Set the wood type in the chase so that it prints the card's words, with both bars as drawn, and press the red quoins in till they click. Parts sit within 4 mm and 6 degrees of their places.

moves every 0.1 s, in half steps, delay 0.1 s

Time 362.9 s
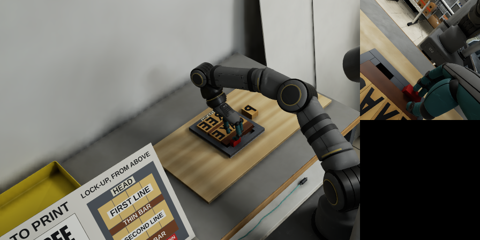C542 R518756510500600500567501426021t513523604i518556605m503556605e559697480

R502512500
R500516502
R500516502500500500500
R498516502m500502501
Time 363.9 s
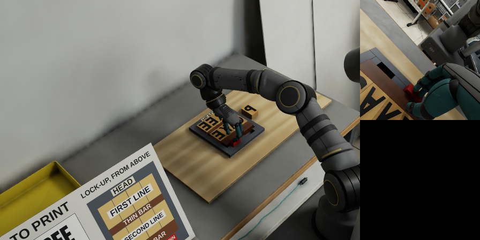C542 R519757510501600500567500426021t512522604i518555605m504556605e559698480

R499502504
R501492504i500504502
R507490507500508502500m500503501
R514488514500518502500t500499500i500504500m500503500
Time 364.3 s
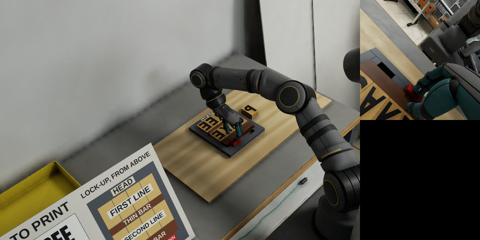C542 R518756511500600500567500426023t512522604i518558606m504558606e559698480

R528488526500536500500i500501499m500501499
R542488541500554500500i500499499m500499499
R562488558500578500500
R576488572500598500500
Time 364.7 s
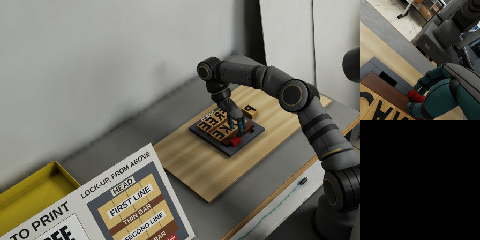C542 R524754516500600500547500412025t512521604i518559606m504559605e564699482

R589492582500612500500
R596496587500620500500
R598498589500624500500
R598500591500626500500
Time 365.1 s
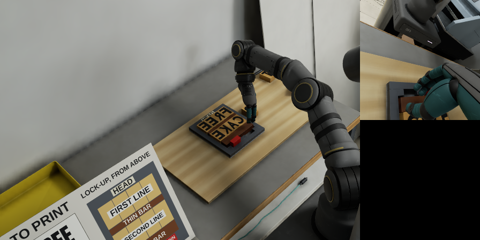C542 R539753530500600500480500402024t512521604i518558606m504558605e576703486

R598500591500624500500
R598500591500624500500
R598500591502624500500
R598498591502624500500
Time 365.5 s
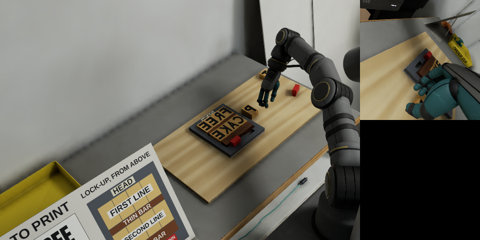C542 R559753549500600499412500453024t512521604i518558606m504558605e590704487

R594500589502620500500
R587500584502614500500
R574502572502598500500
R560502558502580500500
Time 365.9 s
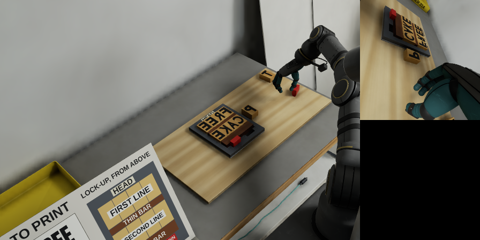C542 R573753562500600499401500515024t512521604i518558606m504558605e600701483

R540502540502556500500e522490489
R526502526502536498500
hold
R503500505500506498500
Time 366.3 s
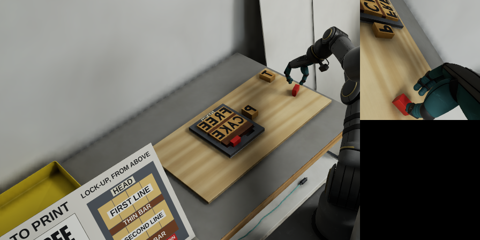C542 R581753569499600500412500547024t512521604i518558606m504558605e603699482

hold
R498500500500500500500
hold
hold
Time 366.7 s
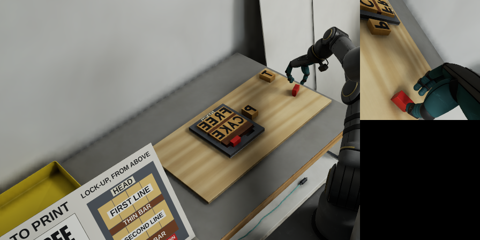C542 R581754570500600500412500548024t512521604i518558606m504558605e603699482

R498514500
R498528500
R498536500
R498530500t500502500i500496500m500497500
